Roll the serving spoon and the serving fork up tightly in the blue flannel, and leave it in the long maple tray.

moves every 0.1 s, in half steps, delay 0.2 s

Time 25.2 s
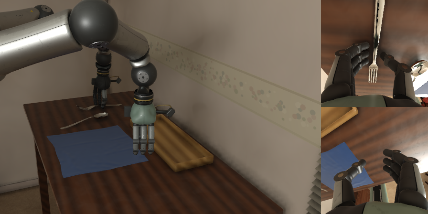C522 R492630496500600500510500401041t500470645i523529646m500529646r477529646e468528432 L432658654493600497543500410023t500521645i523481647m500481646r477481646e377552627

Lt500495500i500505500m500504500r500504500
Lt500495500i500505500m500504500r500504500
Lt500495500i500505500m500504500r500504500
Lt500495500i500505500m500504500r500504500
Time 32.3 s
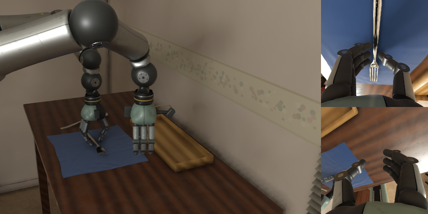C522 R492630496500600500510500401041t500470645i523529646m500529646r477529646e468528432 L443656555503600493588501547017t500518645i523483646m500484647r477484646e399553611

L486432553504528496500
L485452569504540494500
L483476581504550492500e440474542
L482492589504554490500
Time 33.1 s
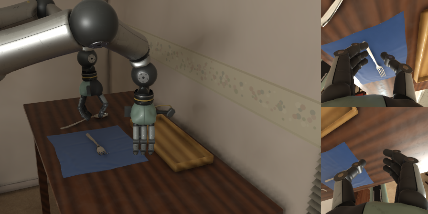C522 R492630496500600500510500401041t500470645i523529646m500529646r477529646e468528432 L438640583510599494599489493030t500524645i523477646m500477647r477477646e373542627

L480500595500558490500e427504525
L482500591498558488500e435504519
L483502587498556488500e447510514
L483512577498544492500e464510509
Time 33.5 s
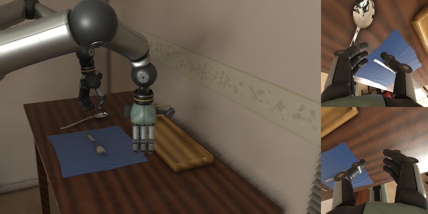C522 R492630496500600500510500401041t500470645i523529646m500529646r477529646e468528432 L434640604515598488585481451030t500524645i523477646m500477647r477477646e356543633

L487520567498532494500
L490524548500522496500
L493524530500512498500
L495514514500506500500
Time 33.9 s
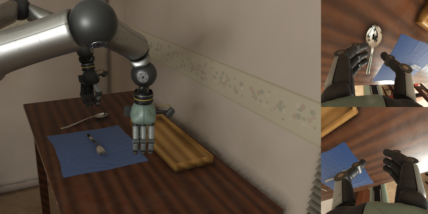C522 R492630496500600500510500401041t500470645i523529646m500529646r477529646e468528432 L431643620517597481566475429030t500524645i523477646m500477647r477477646e349546635

hold
hold
hold
L500498498
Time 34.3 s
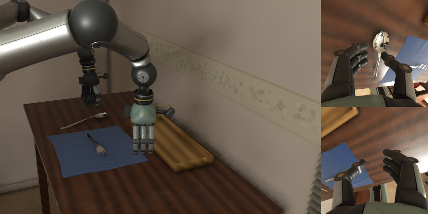C522 R492630496500600500510500401041t500470645i523529646m500529646r477529646e468528432 L430646623516597480563474426030t500524645i523477646m500477647r477477646e350547635

hold
L502504498
L508512500
L512522502502500500500
L512528504
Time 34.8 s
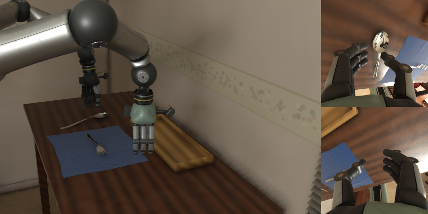C522 R492630496500600500510500401041t500470645i523529646m500529646r477529646e468528432 L430647623516597481563475426030t500524645i523477646m500477647r477477646e351547635

L508528502
L504524500
L500514498
L498504498
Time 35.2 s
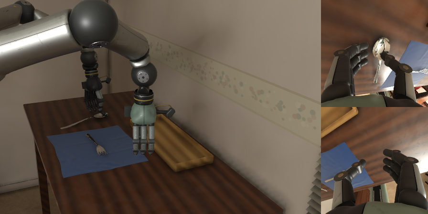C522 R492630496500600500510500401041t500470645i523529646m500529646r477529646e468528432 L433654624516597481563475426030t500524645i523477646m500477647r477477646e355550634

hold
hold
hold
hold
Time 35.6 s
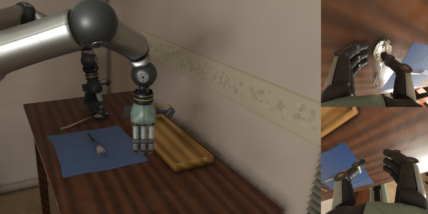C522 R492630496500600500510500401041t500470645i523529646m500529646r477529646e468528432 L433655624516597481563475426030t500524645i523477646m500477647r477477646e355550635

hold
L500498496
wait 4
L498502498
L498506498
L498508498
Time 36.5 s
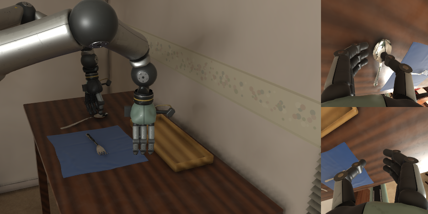C522 R492630496500600500510500401041t500470645i523529646m500529646r477529646e468528432 L433655624516597481563475426030t500524645i523477646m500477647r477477646e355550634

L498508498
L498508498
L500506498
L500496498r500500501
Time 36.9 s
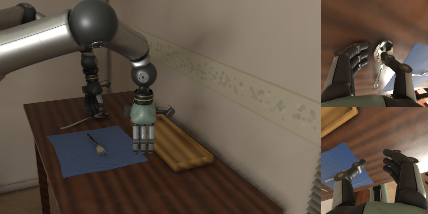C522 R492630496500600500510500401041t500470645i523529646m500529646r477529646e468528432 L433657624516597482563475426029t500524645i523477646m500478646r477477646e356551634

hold
L500498498
hold
hold
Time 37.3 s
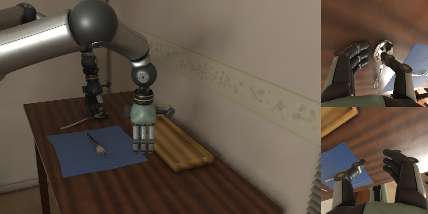C522 R492630496500600500510500401041t500470645i523529646m500529646r477529646e468528432 L433657624516597482563475426030t500524645i523477646m500477647r477477647e356551634

hold
Lt500496500i500503500m500503500r500504500
L500500496t500495500i500504500m500505500r500505500
L502500496t500495500m500505500r500505500
L502500496t500495500i500504500m500505500r500505500
L502500496t500495500i500504500m500505500r500505500
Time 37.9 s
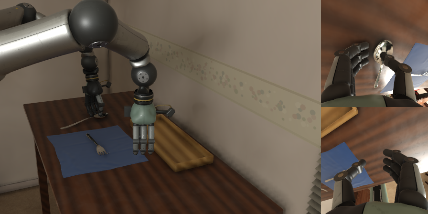C522 R492630496500600500510500401041t500470645i523529646m500529646r477529646e468528432 L433657623516597481563475426023t500521645i523480646m500480647r477481647e356551634

L502500496t500495500i500504500m500505500r500505500
L502500496t500495500i500504500m500505500r500505500
Lt500495500i500504500m500505500r500505500
Lt500495500i500504500m500505500r500505500
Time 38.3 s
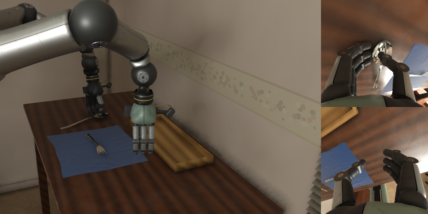C522 R492630496500600500510500401041t500470645i523529646m500529646r477529646e468528432 L434658623516597482563475426013t500516645i523484646m500486647r477486647e357552634

Lt500495500i500504500m500505500r500505500
Lt500494500i500504501m500506500r500505500
Lt500494500i500504501m500500499r500505500
Lt500494499i500505500m500499499
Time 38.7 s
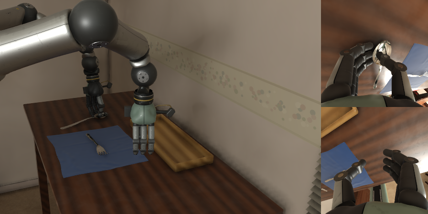C522 R492630496500600500510500401041t500470645i523529646m500529646r477529646e468528432 L434657623516597481563475426005t500512646i523489646m500490647r477492647e357552634

L498502500t500496498m500502499r500501499
Lt500486493i500506497m500509497r500506497
Lt500475486i500511494m500516494r500512494
Lt500468479i500515492m500520491r500516491
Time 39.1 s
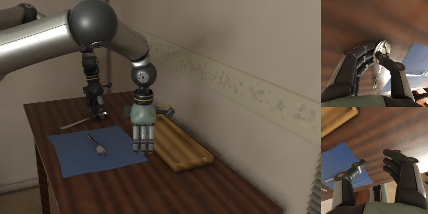C522 R492630496500600500510500401041t500470645i523529646m500529646r477529646e468528432 L434657623517597481562475426003t500510646i523493647m500490647r477495647e357552634

Lt500471480i500513493r500515492
Lt500473482
Lm500520490
hold
Lr500516492
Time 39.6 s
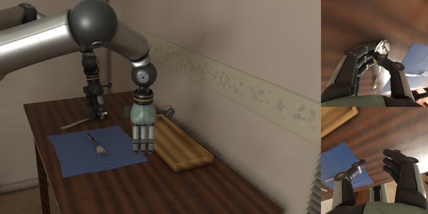C522 R492630496500600500510500401041t500470645i523529646m500529646r477529646e468528432 L434657623517597481562475426000t500505643i523496645m500492647r477497646e357552634

L496500500
L496484500
L498462496502496502500
L499438480500486500500
L498430462500474500500
L498444444500460500500
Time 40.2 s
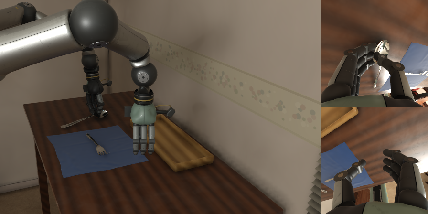C522 R492630496500600500510500401041t500470645i523529646m500529646r477529646e468528432 L434652622517597482565475428000t500505643i523496645m500492647r477497646e354549635

L499468430500448500500
L499486422500442500500
L501496422500440500500t500475483r500516491e532494493
L501498418500438500500
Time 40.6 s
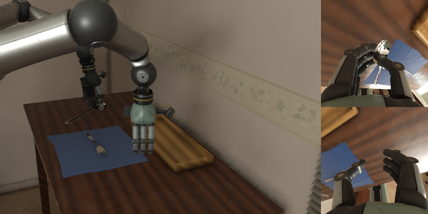C522 R492630496500600500510500401041t500470645i523529646m500529646r477529646e468528432 L434642609522597488585475453000t500505643i523496645m500492647r477497646e352547635

L499496416498436500500
L499498416498436500500
L501498418498436500500
L499500420498436500500e592490458
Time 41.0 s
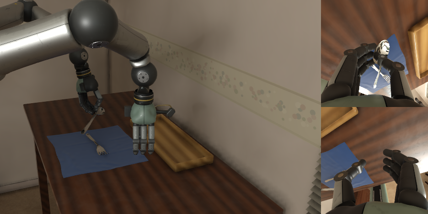C522 R492630496500600500510500401041t500470645i523529646m500529646r477529646e468528432 L435642592524597499597476496000t500505643i523496645m500492647r477497646e364546631

L499502422500438500500t500475484m500521489e598488448
L499510428500448500500e592502446
L499520434498460500500e580498445
L498530450498472500500e562494451
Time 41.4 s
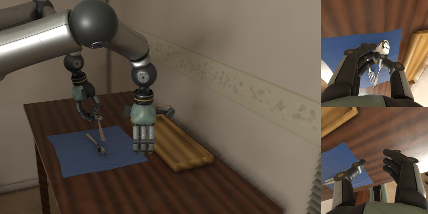C522 R492630496500600500510500401041t500470645i523529646m500529646r477529646e468528432 L435643575522597510589476540000t500505643i523496645m500492646r477497646e385545621

L499530468500482498500e545504462
L497518484e519508485
hold
hold
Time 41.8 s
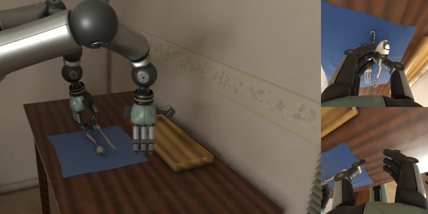C522 R492630496500600500510500401041t500470645i523529646m500529646r477529646e468528432 L435649566520597514580476556000t500505643i523496645m500492646r477497646e395545613

hold
hold
hold
L498508500
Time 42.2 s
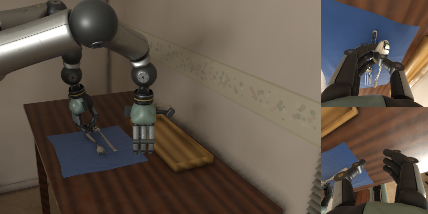C522 R492630496500600500510500401041t500470645i523529646m500529646r477529646e468528432 L435649566520597514580476556000t500505643i523496645m500492646r477497646e395545613

L496516498500502500500
L496520498500504500500
L496518498t500476485m500522488r500516490
L496514498500502500500
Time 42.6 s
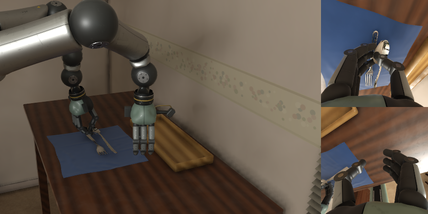C522 R492630496500600500510500401041t500470645i523529646m500529646r477529646e468528432 L435652566520597514580476555000t500505643i523496645m500492646r477497646e395547613

L496510498
hold
hold
hold
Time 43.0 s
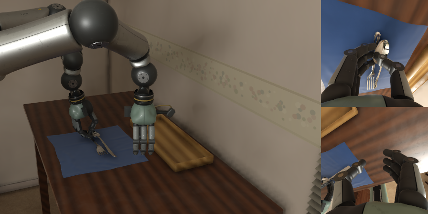C522 R492630496500600500510500401041t500470645i523529646m500529646r477529646e468528432 L435655565520597514581476554000t500506643i523496645m500492646r477498645e396549613

L498500500t500487494i500506497m500511495r500508496
Lt500499500i500501500m500501500r500501500
L498498500t500501500i500499500m500499500r500499500
hold
Lt500500499i500499499m500499499r500499499
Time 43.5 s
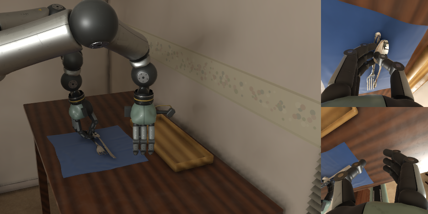C522 R492630496500600500510500401041t500470645i523529646m500529646r477529646e468528432 L435655565520597514581476554000t500508644i523495645m500491647r477497646e396549613

Lt500500499i500499500
Lt500504499i500495500m500495500r500494500
Lt500510500i500489501m500492500r500489501
Li500491501r500489501
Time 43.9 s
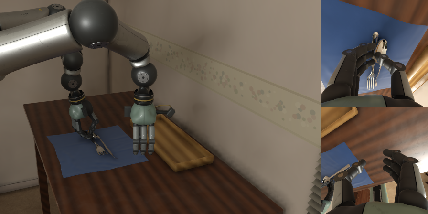C522 R492630496500600500510500401041t500470645i523529646m500529646r477529646e468528432 L435655565520597513581476554002t500509644i523493645m500489646r477495645e396549613

Lt500507501m500497500
Lt500503501
hold
hold
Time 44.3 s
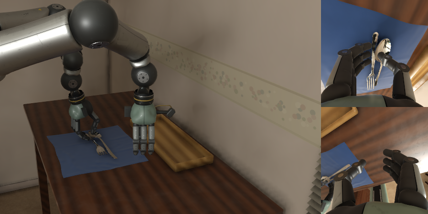C522 R492630496500600500510500401041t500470645i523529646m500529646r477529646e468528432 L435655565520597513581476554017t500518645i523484646m500483646r477484646e396549613

hold
R496500506500498500500 L498482500t500504500i500496500m500496500r500496500
R494504512500496500500 L500464502500504500500t500508500i500492500m500493500r500492500
R493508518500494500500 L504460510500514502500t500511500i500489500m500490500r500489500
R491510522500494500500 L511468520500526504500t500510500i500490500m500490500r500490500
R489510528500492500500 L515476523498540506500
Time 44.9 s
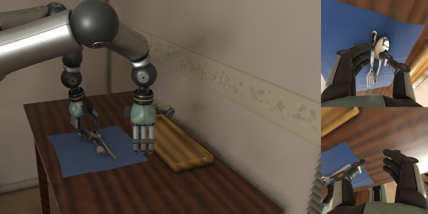C522 R491631498499600500512500401041t500470645i523529646m500529646r477529646e468528434 L435650566520597513582476552025t500522645i523479646m500479646r477479646e394545614

R489512532500490498500 L515482523498552508500e469484521
R487514537500488498500 L515486525500558508500
R488516541500486500500 L519488527500560508500
R488518543500486500500 L519490527498558508500
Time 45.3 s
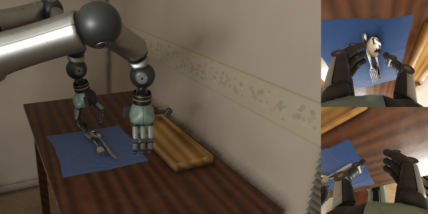C522 R489634504500600500519500402041t500470645i523529646m500529646r477529646e469530441 L439646571518598506596481522042t500530645i523471646m500471646r477471646e387542619

R486520545500486500500 L519490527498558508500
R486520547500486500500 L519490527500560508500
R486518545500486498500 L519492525502560508500e512484488
R486518543502486498500 L521494525504558508500
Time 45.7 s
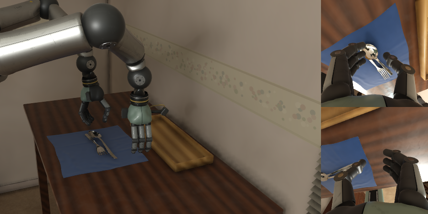C522 R487638514499600499530500404041t500470645i523529646m500529646r477529646e470532451 L443644577513599497597487478042t500531645i523471646m500471646r477471646e384540621

R488518541502486500500 L521496527506558508500
R489516534500486500500 L519498525506558508500
R489514532500488500500 L519500523506558506500
R489512528500492500500 L517502521506554506500
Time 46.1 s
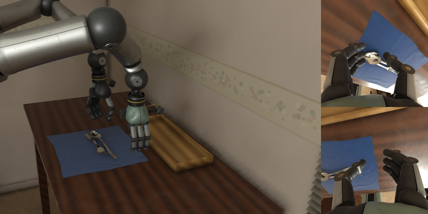C522 R484643524500600500540500408041t500470645i523529646m500529646r477529646e469535460 L448643583505600497578494438042t500531645i523471646m500471646r477471646e388537617

R491510522 L515504519504546504500
R493506516502498498500 L515512519504536502500
R496504512502498498500 L515518517504526502500e518522491
R496502506500498500500 L508514510502514502500e512526498
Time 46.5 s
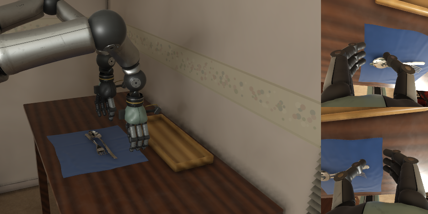C522 R482646530500600499544500410041t500470645i523529646m500529646r477529646e469537466 L452644588501600499550499413042t500531645i523471646m500471646r477471646e392536613

hold
L498498500
hold
hold
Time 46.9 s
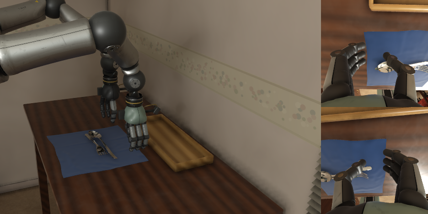C522 R482646531500600500545500411041t500470645i523529646m500529646r477529646e468537467 L453647590499600500541500409042t500531645i523471646m500471646r477471646e393539613

hold
R506506504 L506506500500498500500
R512514508 L514514501500496500500
R516522509500498500500 L520520501500494500500
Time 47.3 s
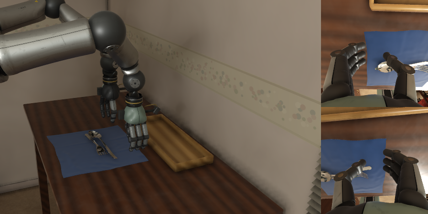C522 R482646531500600500545500411041t500470645i523529646m500529646r477529646e468538467 L454647590500600500542500409042t500531645i523471646m500471646r477471646e394539612

R516524511 L522524501
R516522511 L522522503500496498500
R514520509 L520520501500494498500
R510518508 L516518501
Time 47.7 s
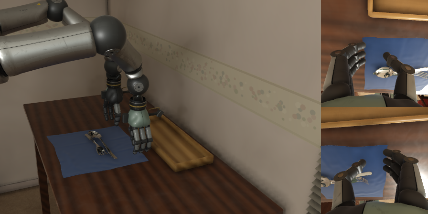C522 R486651534500600500546500411041t500470645i523529646m500529646r477529646e468542472 L458652591499600500545500411042t500531645i523471646m500471646r477471646e398543610

R508518506 L508518500502498500500
R504516502e500526510 L504516498
R500514500e502524504 L500514498
R498510498e502520502 L498510500
